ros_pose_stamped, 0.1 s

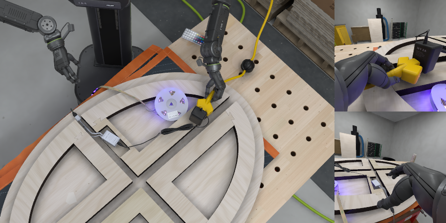R 469 -31 229, 24 57 -78, 95 5 32, 68, tips 13 -1 104, 20 80 106, 6 80 105, -9 34 55, -18 33 50. L 463 500 76, 59 -31 -74, -59 -79 -14, 12, tips 17 -25 105, 21 -52 105, 4 -47 104, -9 -36 47, -18 -35 43. Camera 1195 257 1643, -39 4 -92, -5 100 6
right_pose: {position: {x: 0.4693, y: -0.0313, z: 0.2291}, orientation: {x: -0.615, y: -0.717, z: -0.312, w: 0.103}}
right_gripper: {position: 0.0684}
right_thumb: {thumb_x: 0.0126, thumb_y: -0.0013, thumb_z: 0.1041}
right_index: {index_x: 0.0202, index_y: 0.0796, index_z: 0.1056}
right_middle: {middle_x: 0.0056, middle_y: 0.0798, middle_z: 0.1052}
right_ring: {ring_x: -0.0085, ring_y: 0.0340, ring_z: 0.0550}
right_little: {little_x: -0.0180, little_y: 0.0329, little_z: 0.0500}
left_pose: {position: {x: 0.4625, y: 0.5002, z: 0.0759}, orientation: {x: 0.878, y: -0.319, z: 0.354, w: 0.047}}
left_gripper: {position: 0.0122}
left_thumb: {thumb_x: 0.0175, thumb_y: -0.0249, thumb_z: 0.1046}
left_index: {index_x: 0.0205, index_y: -0.0524, index_z: 0.1052}
left_middle: {middle_x: 0.0045, middle_y: -0.0469, middle_z: 0.1037}
left_ring: {ring_x: -0.0089, ring_y: -0.0362, ring_z: 0.0469}
left_little: {little_x: -0.0183, little_y: -0.0349, little_z: 0.0425}

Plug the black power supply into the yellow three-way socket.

right_pose: {position: {x: 0.4691, y: -0.0314, z: 0.2291}, orientation: {x: -0.615, y: -0.717, z: -0.312, w: 0.103}}
right_gripper: {position: 0.0681}
right_thumb: {thumb_x: 0.0122, thumb_y: -0.0017, thumb_z: 0.1041}
right_index: {index_x: 0.0202, index_y: 0.0791, index_z: 0.1056}
right_middle: {middle_x: 0.0056, middle_y: 0.0796, middle_z: 0.1052}
right_ring: {ring_x: -0.0086, ring_y: 0.0340, ring_z: 0.0551}
right_little: {little_x: -0.0174, little_y: 0.0334, little_z: 0.0492}
left_pose: {position: {x: 0.4617, y: 0.4999, z: 0.0692}, orientation: {x: 0.877, y: -0.320, z: 0.356, w: 0.047}}
left_gripper: {position: 0.0000}
left_thumb: {thumb_x: 0.0180, thumb_y: -0.0624, thumb_z: 0.0853}
left_index: {index_x: 0.0172, index_y: -0.0340, index_z: 0.0974}
left_middle: {middle_x: 0.0041, middle_y: -0.0325, middle_z: 0.0958}
left_ring: {ring_x: -0.0090, ring_y: -0.0362, ring_z: 0.0468}
left_little: {little_x: -0.0180, little_y: -0.0349, little_z: 0.0424}
